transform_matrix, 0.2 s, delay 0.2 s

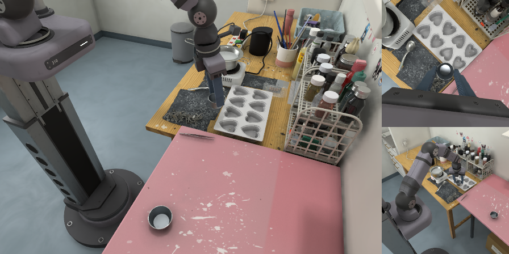R 566 175 112, 16 13 -98, 61 -79 -1, 56. Camera 726 -419 581, -28 65 -71, 92 38 -1
matrix: 0.777 0.609 0.158 0.566 0.596 -0.793 0.128 0.175 0.203 -0.005 -0.979 0.112; gripper: 0.056

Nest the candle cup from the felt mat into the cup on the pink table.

matrix: 0.913 0.358 0.195 0.572 0.349 -0.934 0.081 0.089 0.210 -0.006 -0.978 0.112; gripper: 0.053
